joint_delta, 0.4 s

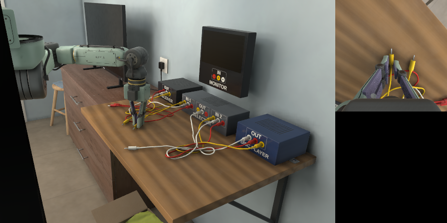R joints -74 89 88 128 -91 -92 91, 598 64 21, 0 0 -100, -57 82 0, 11. Torso joints 618. Base. Camera 148 -783 458, 53 76 -38, 83 -56 2

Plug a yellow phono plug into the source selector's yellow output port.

R504509485498484489472489 B500500500
